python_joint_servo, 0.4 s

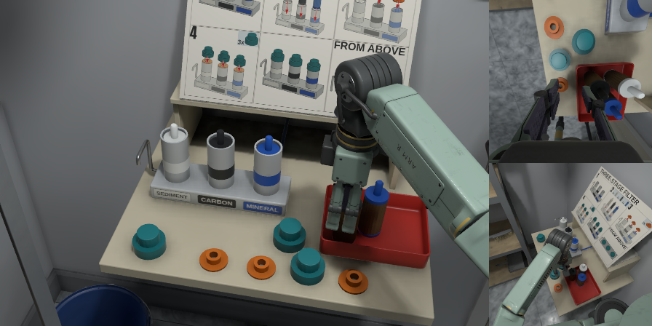R joints -98 105 58 132 57 101 130, 487 128 135, 1 0 -100, 13 -99 0, 41. Torso joints 557. Base. Camera 398 799 791, 28 -71 -65, -93 -38 1
arm.servo_j([-1.706, 1.840, 1.008, 2.312, 0.988, 1.768, 2.264])
arm.gripper.move(0.041)
torso.move(0.557)
base.move(0.000, 0.000, 0.000)

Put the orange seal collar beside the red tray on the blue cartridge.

arm.servo_j([-1.903, 1.759, 1.138, 2.479, 1.113, 1.677, 2.366])
